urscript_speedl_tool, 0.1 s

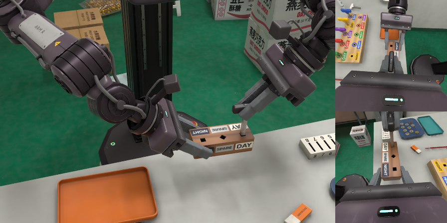R 65 528 533, 77 61 15, 19 0 -98, 50. L 142 449 539, -66 74 -13, -20 0 98, 13. Camera 633, 0 64 76, 100 0 0

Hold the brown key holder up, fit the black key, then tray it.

speedl(in_tool([0.000, 0.000, 0.000, 0.00, 0.00, 0.00]), a=5) # right
rq_move(179) # right
speedl(in_tool([-0.013, 0.009, 0.013, 0.00, 0.00, 0.00]), a=5) # left
rq_move(255) # left
